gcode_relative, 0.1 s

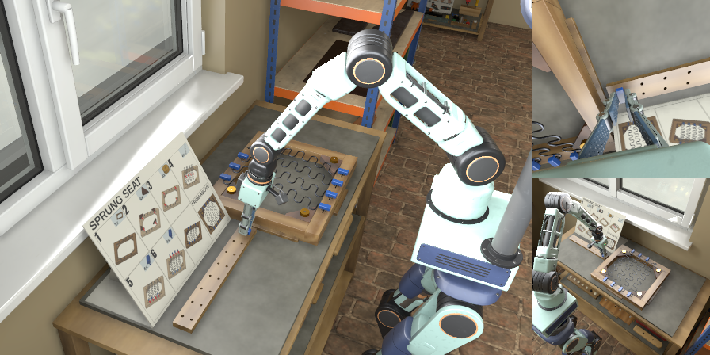R 546 109 55, 18 0 -98, -1 100 0, 15. Base. Camera 115 1137 1070, 28 -75 -60, -92 -38 5

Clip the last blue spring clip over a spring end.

G91 G1 X-0.1 Y-0.7 Z7.0 A0.0 B0.0 C0.0 S8.0
